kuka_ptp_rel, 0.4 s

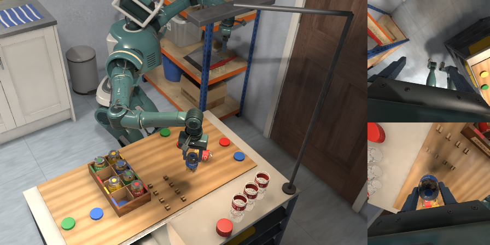R joints 80 79 -68 82 -94 101 -89, 428 -537 179, 1 0 -100, -100 -2 -1, 50. L joints 114 52 -100 98 -74 97 -134, 461 264 252, 0 0 -100, 0 -100 0, 110. Torso joints 331. Base. Camera 558 -1564 1292, -12 74 -67, 98 20 4

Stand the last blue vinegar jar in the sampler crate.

R: PTP_REL {A1 -2.00, A2 15.35, A3 1.36, A4 4.23, A5 3.83, A6 -0.33, A7 -10.17}
R: GRIP(47.2)
L: PTP_REL {A1 -0.04, A2 0.00, A3 -0.01, A4 -0.08, A5 -0.01, A6 -0.02, A7 -0.08}
